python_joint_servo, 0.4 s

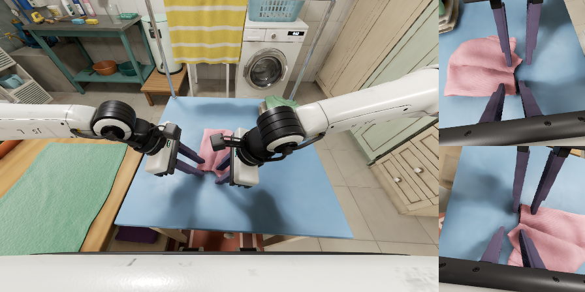R joints 102 31 -109 128 -103 53 13, 352 -2 819, 15 37 -92, 99 -6 14, 34. L joints 96 52 -108 127 -93 46 -19, 378 64 819, 11 -51 -85, -99 1 -13, 32. Torso joints 267. Base. Head 0 52. Camera 144 0 1229, 62 0 -79, 0 -100 0
right.servo_j([1.772, 0.546, -1.903, 2.237, -1.803, 0.933, 0.228])
right.gripper.move(0.034)
left.servo_j([1.680, 0.901, -1.885, 2.213, -1.615, 0.801, -0.326])
left.gripper.move(0.032)
torso.move(0.267)
base.move(0.000, 0.000, 0.000)
head.move(0.001, 0.909)

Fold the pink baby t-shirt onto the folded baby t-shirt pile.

right.servo_j([1.763, 0.542, -1.908, 2.228, -1.809, 0.930, 0.232])
right.gripper.move(0.028)
left.servo_j([1.676, 0.896, -1.888, 2.207, -1.621, 0.800, -0.326])
left.gripper.move(0.025)
torso.move(0.266)
